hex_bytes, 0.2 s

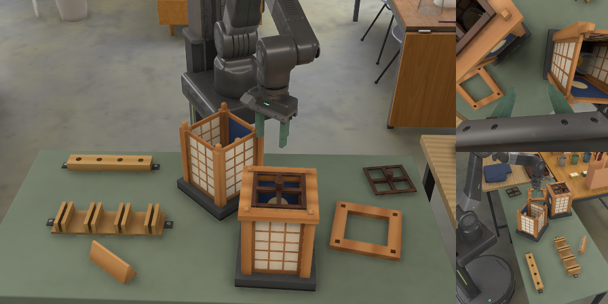R 92 779 1097, 0 100 0, -77 0 63, 57. Base. Camera 1013, -1 60 80, 100 2 0

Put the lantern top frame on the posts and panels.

7705F48C87F08017217B6800800800
